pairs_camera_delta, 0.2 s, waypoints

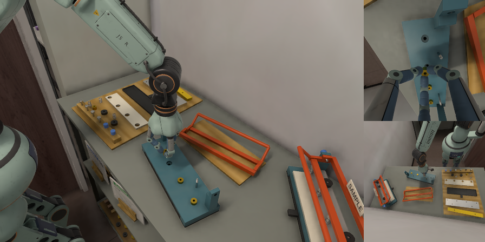R -50 88 741, -5 78 63, 99 13 -8, 11, tips 0 -12 146, 13 7 146, -12 7 146. Base. Camera 614, 3 -78 -63

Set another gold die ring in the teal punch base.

position x=+9 y=+8 z=-4 rotation rx=-0.2 ry=+0.3 rz=-0.3 grip=-11 thumb thumb_x=+0 thumb_y=+9 thumb_z=-4 index index_x=-12 index_y=-7 index_z=-6 middle middle_x=+9 middle_y=-5 middle_z=-5 | base forward=+0 left=+0 turn_left=+0.0
